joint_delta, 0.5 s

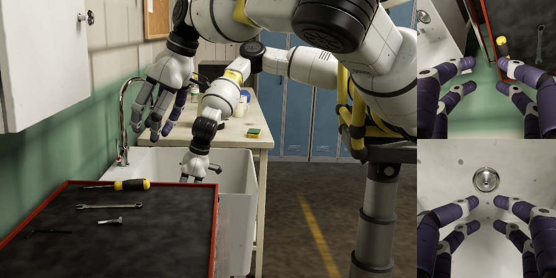R joints 102 16 -128 95 83 -50 -15, 750 -100 696, 24 3 -97, -13 99 0, 29, tips 29 -27 234, 29 27 235, -29 27 235, -29 -27 234. L joints 135 49 -119 108 -77 72 136, 735 351 1135, 37 -6 -93, 15 99 0, 44, tips 29 35 234, 29 -35 235, -29 -35 234, -29 35 235. Torso joints 590. Camera 370 1447 1414, 17 -95 -26, -98 -18 1

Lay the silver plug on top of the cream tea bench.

R415505527461419496512501t500500500i500500500m500500500r500500500 L499500499501498499502499t500501500i500500499m500500500r500500500 T502
